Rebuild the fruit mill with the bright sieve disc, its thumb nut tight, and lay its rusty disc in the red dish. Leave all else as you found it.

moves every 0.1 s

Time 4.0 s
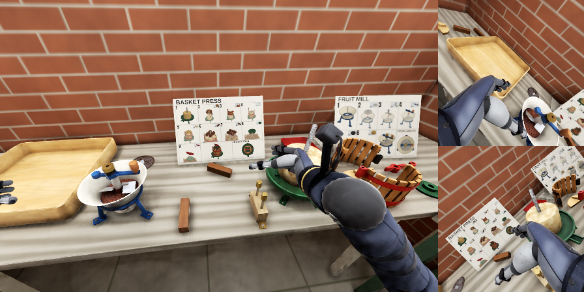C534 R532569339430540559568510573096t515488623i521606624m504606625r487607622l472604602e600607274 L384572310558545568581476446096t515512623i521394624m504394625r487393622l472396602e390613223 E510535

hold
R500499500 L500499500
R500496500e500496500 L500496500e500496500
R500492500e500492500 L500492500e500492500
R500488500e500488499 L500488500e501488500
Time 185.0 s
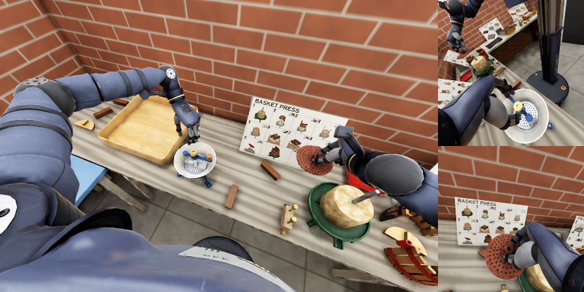C555 R579611320469591528567500575007t516532625i515562625m507545563r490543556l478541551e635575231 L468626350488597480422503563043t515482624i524424625m506424625r490460566l479461560e404560323 E517555

L494492502496460502500e468493477
L494492502495460501500e469492476
L493492502495460501500
L493492502496459500500
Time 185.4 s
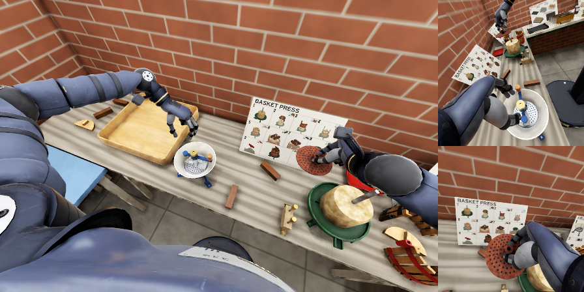C555 R579611320469591528567500575007t516532625i515562625m507545563r490543556l478541551e635575231 L466622351503595468400503499043t515482624i524424625m506424625r490460566l479461560e390557312 E517555

L493492501496459499500
R500499499 L493492501496460498500
L494492501496461498500
L494492500496463497500
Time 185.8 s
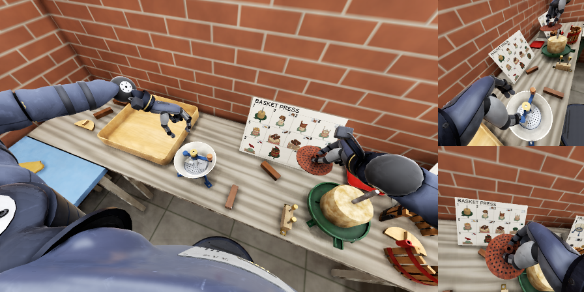C555 R579611320469591528567500575007t516532625i515562625m507545563r490543556l478541551e635575231 L464619352524592471419503442043t515482624i524424625m506424625r490460566l479461560e379554298 E517555

L494494500497466497500
L495494500497469497500
L496494499498471497500
L497495499498473497500
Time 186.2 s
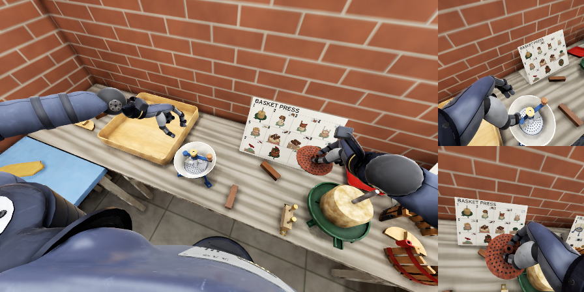C555 R579611320469591528567500574007t516532625i515562625m507545563r490543556l478541551e635575231 L462616352540590483455503411043t515482624i524424625m506424625r490460566l479461560e373552288 E517555

L497496499498474497500
L496495500498473497500
L496494501498472497500
L497495501498475497500
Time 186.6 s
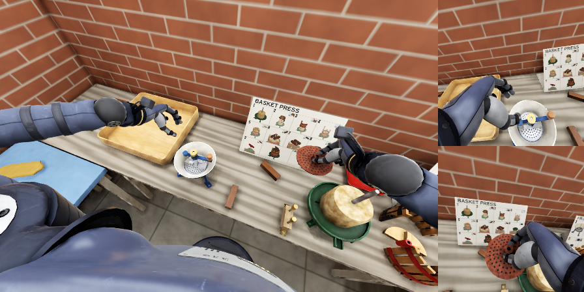C555 R579611320469591528567500574007t516532625i515562625m507545563r490543556l478541551e635575231 L461614353548588498494501400043t515482624i524424625m506424625r490460566l479461560e372552284 E517555

L498496500499480498500
L499497500500488499500
L499499500500495499500
hold
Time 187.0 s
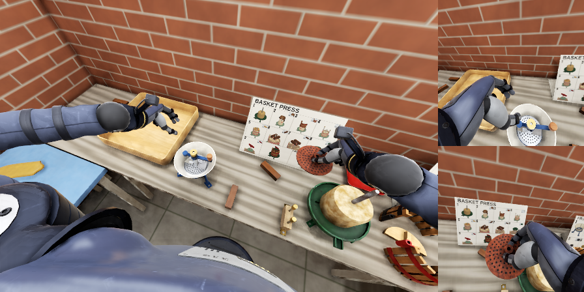C555 R579611320469591528567500574007t516532625i515562625m507545563r490543556l478541551e635575231 L460612353550587507514500401043t515482624i524424625m506424625r490460566l479461560e372552285 E517555

hold
L500500500
E489500
E464498
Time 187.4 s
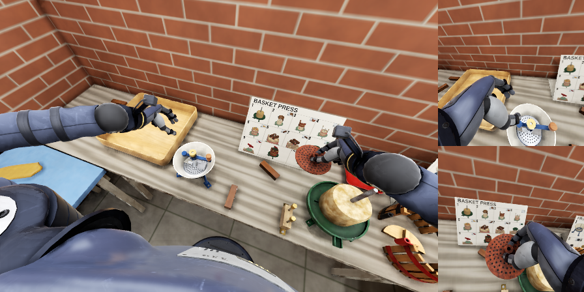C555 R577611322468591527565500576007t516532625i515562625m507545563r490543556l478541551e635575234 L457612352550586508516500401043t515482624i524424625m506424625r490460566l479461560e371552281 E516555

E431496
E399494
E376493
E366493
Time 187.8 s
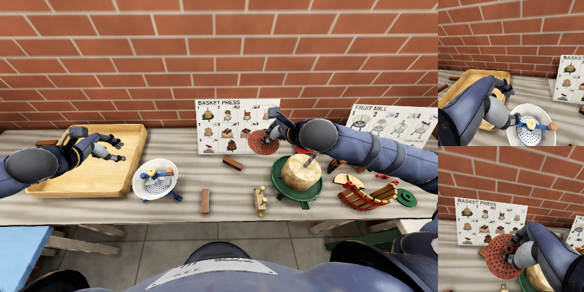C553 R533611345460591511527500596007t516532625i515562625m507545563r490543556l478541551e622575290 L411613322542586528556500417043t515482624i524424625m506424625r490460566l479461560e363552222 E491554

E370493
E389494
E420496
L500500500
